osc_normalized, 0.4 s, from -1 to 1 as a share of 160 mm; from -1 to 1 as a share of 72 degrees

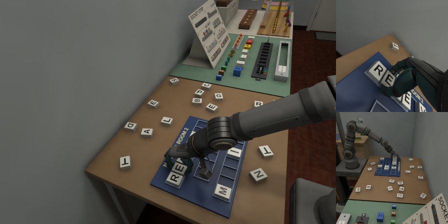R 512 61 27, 0 -1 -100, 100 -2 0, 41, tips 12 13 104, 18 66 105, 3 67 105. Base. Camera 360 379 556, 37 -67 -65, -90 -43 -6

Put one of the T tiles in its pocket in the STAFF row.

[0.000, -0.003, 0.036, 0.000, 0.000, 0.000, -0.14, 0.000, 0.001, 0.000, 0.000, 0.003, 0.000, 0.000, 0.000, 0.000, 0.000, 0.000, 0.000]
